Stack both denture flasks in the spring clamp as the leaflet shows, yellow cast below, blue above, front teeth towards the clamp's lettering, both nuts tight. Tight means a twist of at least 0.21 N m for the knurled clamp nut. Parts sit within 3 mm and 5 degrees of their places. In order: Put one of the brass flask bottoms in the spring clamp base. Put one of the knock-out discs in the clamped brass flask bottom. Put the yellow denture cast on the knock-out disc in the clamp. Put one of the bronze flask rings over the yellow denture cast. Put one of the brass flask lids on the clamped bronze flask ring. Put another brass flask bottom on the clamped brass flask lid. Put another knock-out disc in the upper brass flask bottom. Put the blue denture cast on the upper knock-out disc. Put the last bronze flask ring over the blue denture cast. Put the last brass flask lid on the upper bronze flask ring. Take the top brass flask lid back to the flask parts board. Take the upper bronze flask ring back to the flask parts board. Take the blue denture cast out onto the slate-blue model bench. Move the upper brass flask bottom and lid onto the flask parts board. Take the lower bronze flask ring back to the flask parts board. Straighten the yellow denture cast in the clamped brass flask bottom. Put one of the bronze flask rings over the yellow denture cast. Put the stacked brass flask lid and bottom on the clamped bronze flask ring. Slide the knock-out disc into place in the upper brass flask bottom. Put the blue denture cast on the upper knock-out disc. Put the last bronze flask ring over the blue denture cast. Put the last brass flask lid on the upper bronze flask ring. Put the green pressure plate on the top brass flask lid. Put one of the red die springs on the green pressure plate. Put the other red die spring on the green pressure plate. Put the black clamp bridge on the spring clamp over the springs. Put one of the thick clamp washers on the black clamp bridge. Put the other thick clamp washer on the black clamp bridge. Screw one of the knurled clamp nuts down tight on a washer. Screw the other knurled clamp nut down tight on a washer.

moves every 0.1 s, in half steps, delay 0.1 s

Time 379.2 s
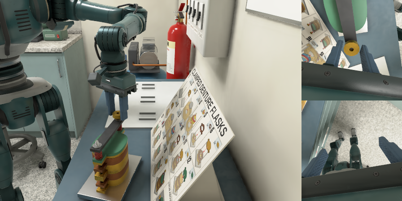C526 R388535374500600500423500436110e315491357 L477587402502600502416501554038e486528475

L501500499499386499500
L500500500499386499500
L500500500497386500500
L501500501499386501500
L501500501500386500500
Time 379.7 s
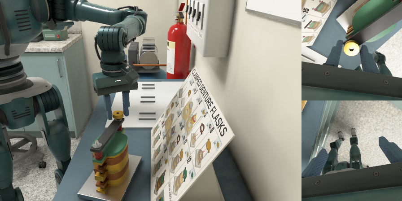C526 R388535374500600500423500436110e315491357 L477587402502600501414502449038e486530476

L500500500500386500500e500500500
L499500499499386499500
L500500500499386499500
L500500500500386500500
L500500500499386501500
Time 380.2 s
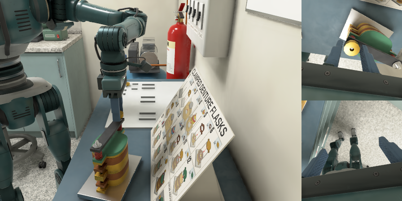C526 R388535374500600500423500436110e315491357 L477587402502600501506501400038e486531476

L500500500499386501500
L500500500500384500500
L500500500500394500500
L500500500500436500500
L501500501500478500500
